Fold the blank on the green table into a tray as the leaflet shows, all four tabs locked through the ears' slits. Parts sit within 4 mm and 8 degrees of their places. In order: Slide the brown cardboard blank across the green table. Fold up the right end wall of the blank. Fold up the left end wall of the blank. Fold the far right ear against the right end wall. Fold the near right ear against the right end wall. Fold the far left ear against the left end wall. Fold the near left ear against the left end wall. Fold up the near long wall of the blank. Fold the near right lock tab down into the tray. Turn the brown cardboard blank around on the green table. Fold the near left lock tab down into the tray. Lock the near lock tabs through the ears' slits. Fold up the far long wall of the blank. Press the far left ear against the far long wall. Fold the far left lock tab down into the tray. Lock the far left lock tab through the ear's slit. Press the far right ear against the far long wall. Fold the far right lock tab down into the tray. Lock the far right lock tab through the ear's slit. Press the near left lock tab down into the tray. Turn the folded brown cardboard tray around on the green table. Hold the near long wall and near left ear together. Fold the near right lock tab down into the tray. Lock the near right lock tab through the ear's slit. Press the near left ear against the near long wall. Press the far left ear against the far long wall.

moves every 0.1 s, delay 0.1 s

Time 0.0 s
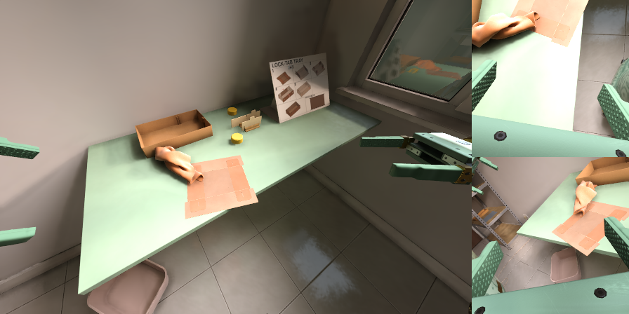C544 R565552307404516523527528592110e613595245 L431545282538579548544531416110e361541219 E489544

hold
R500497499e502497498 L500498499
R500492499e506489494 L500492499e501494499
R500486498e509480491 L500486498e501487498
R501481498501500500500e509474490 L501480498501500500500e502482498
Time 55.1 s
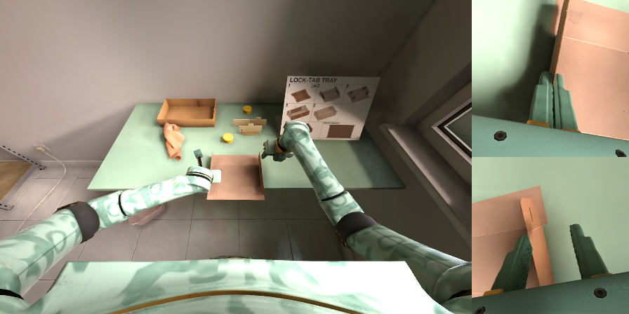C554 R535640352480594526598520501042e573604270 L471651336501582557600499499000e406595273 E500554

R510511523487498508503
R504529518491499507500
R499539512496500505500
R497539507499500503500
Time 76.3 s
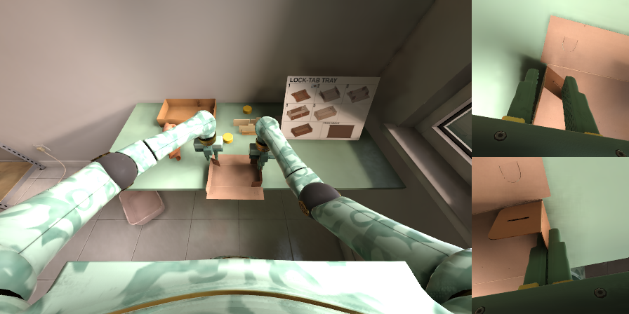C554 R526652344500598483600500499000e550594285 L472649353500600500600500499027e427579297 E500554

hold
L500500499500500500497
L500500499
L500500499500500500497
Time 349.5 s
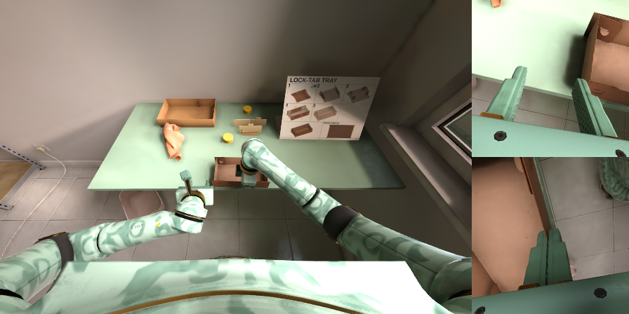C554 R507649324492600502498502400000e565603273 L464637318489565575599509506051e400600257 E500554

hold
L499500499503505504500
L498499499507510509500
L497499499509512511500
L497499498509513511503
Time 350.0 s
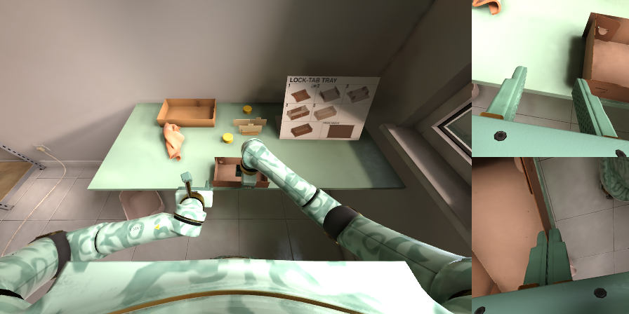C554 R507649324492600502498502400000e565603273 L463637318491561579599515500051e398599258 E500554

L498499498509513511500
L498499498509512510500
L498499499509512510500
L498500498509513511500
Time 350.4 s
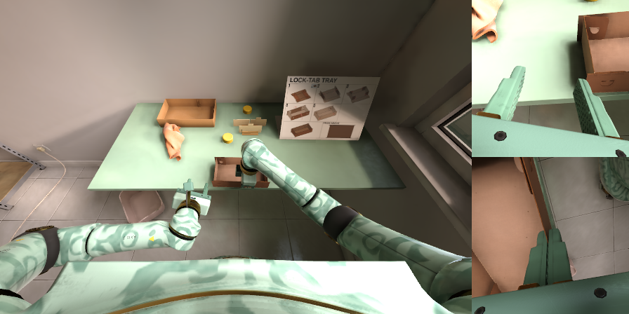C554 R507649324492600502498502400000e565603273 L463636317498549587594531485054e394595260 E500554

L498499498509513511500
L498499498508512510503e491489508
L498499498509512510500
L499499498509512511500
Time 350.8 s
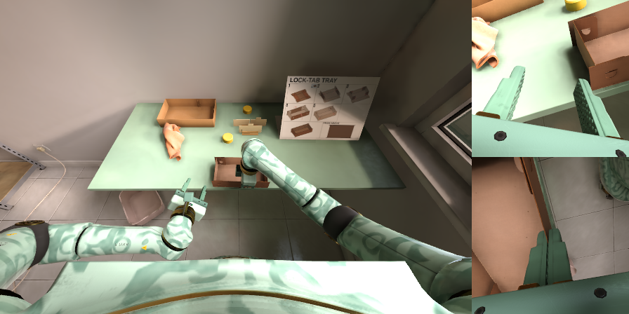C554 R507649324492600502498502400000e565603273 L462636316508537592584548474057e390591262 E500554

L499499497509512511500
L499500497509512510503
L499500497508512510500
L499500497508512511500
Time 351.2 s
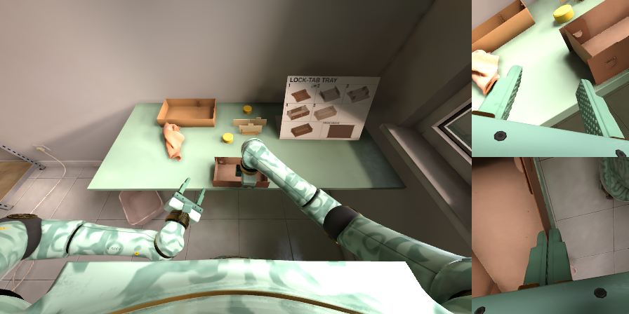C554 R507649324492600502498502400000e565603273 L462636315520527594570564468060e387587264 E500554

L500500497509513511500
L502501498510513510500
L504502498510512510500
L507503498510511510500
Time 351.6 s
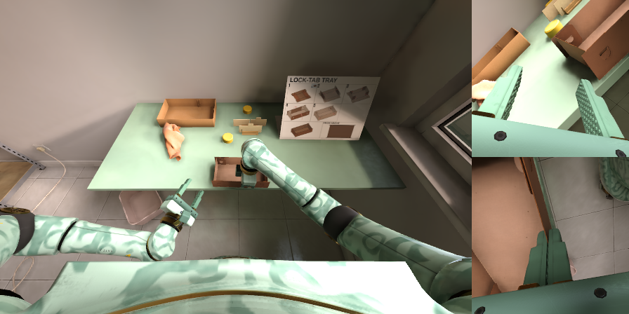C554 R507649324492600502498502400000e565603273 L462636314534518592552578466060e385583266 E500554

L509504498511511510500
L509505498511511510500
L509505498511511510500e508499511
L509505498511511510500
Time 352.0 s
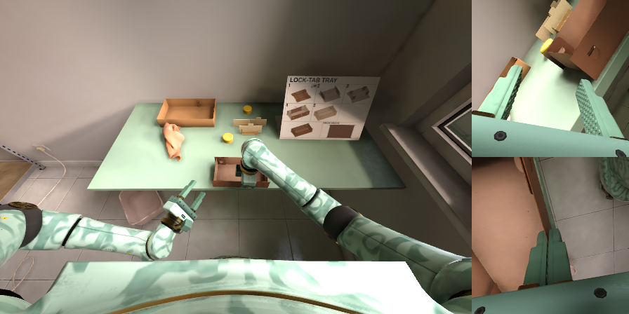C554 R507649324492600502498502400000e565603273 L465638313546510588535590472060e386583269 E500554

L509505498511511510500
L508505498511511510500
L509505497511511510500
L509505497511511510500e504501503
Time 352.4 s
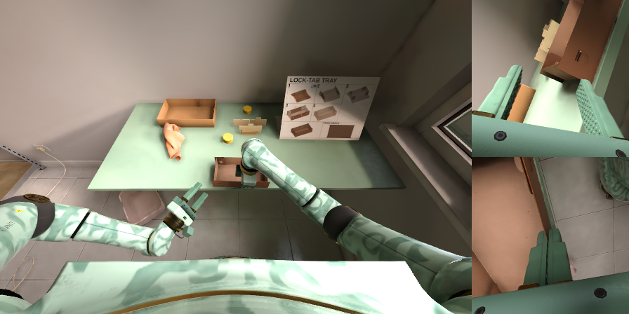C554 R507649324492600502498502400000e565603273 L469640312559503581517597484060e390583273 E500554

L511506500510511510500e504502503
L513506503509510509500e506503505
L515504509506506506500e508504505
L514503513
